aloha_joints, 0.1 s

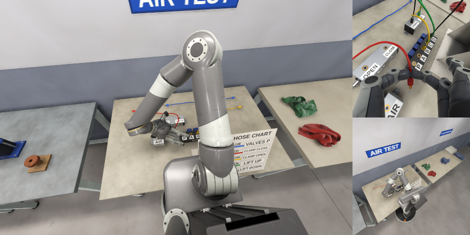R joints 5 46 58 134 -101 102 -137, 372 95 143, 20 -66 -73, -87 -46 18, 0, tips 0 -15 158, 30 95 176, 0 9 160, -30 94 176. Torso joints 843. Base. Camera 9 145 849, 54 -9 -84, -16 -99 0
[0.086, 0.810, 1.017, 2.333, -1.768, 1.785, -2.396, 0.00, 0.000, -0.015, 0.158, 0.030, 0.095, 0.176, 0.000, 0.009, 0.160, -0.030, 0.094, 0.176, 0.843, 0.000, 0.000, 0.000]

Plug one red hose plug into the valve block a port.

[0.024, 0.828, 0.886, 2.358, -1.850, 1.863, -2.294, 0.00, 0.000, -0.001, 0.150, 0.030, 0.094, 0.176, 0.000, -0.011, 0.147, -0.030, 0.094, 0.177, 0.842, 0.000, 0.000, 0.000]
